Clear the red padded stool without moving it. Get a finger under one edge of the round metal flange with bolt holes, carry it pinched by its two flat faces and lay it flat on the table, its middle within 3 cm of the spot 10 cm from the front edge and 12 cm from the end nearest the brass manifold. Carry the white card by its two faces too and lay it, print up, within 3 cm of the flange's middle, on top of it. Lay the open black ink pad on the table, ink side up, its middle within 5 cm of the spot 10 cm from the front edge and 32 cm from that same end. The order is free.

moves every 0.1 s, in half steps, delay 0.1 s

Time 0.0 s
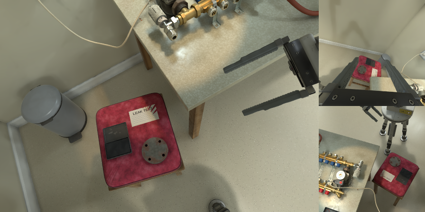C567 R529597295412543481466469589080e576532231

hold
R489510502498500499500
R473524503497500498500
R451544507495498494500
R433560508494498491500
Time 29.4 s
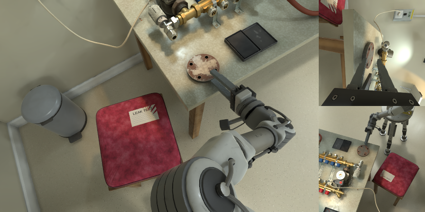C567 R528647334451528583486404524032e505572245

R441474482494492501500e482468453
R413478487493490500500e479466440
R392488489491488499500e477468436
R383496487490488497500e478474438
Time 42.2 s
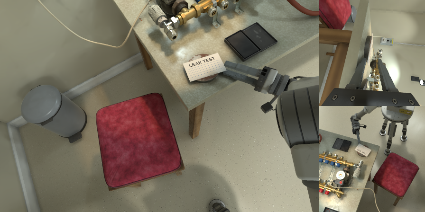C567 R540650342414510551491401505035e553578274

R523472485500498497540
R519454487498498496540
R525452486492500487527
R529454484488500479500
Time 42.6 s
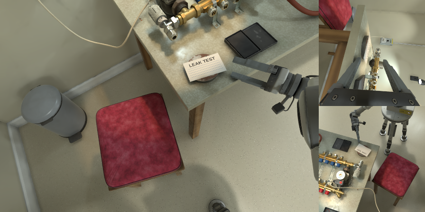C567 R545643340415515550487401507080e555570271

R531462481484500474500
R534466480484500474500
R527474483486500478500
R520482490491500486500
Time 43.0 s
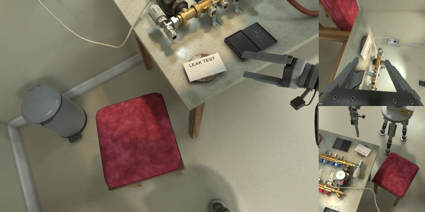C567 R551636336419534548471406517080e553560264

R509490494496500492500
hold
hold
hold
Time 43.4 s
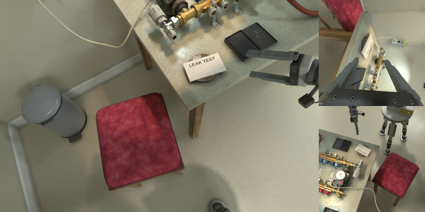C567 R552635335420537547468407519080e552558262

hold
hold
hold
hold
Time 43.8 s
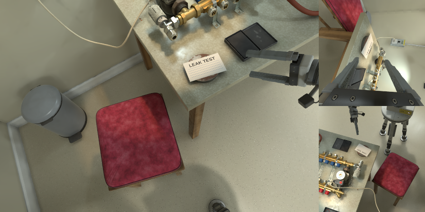C567 R552635335420537547468407519080e552558262

hold
hold
hold
hold
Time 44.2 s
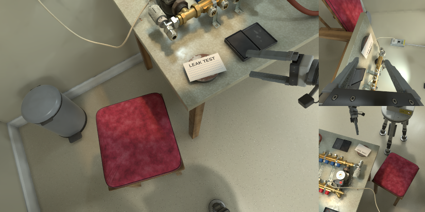C567 R552635335420537547468407519080e552558262

done
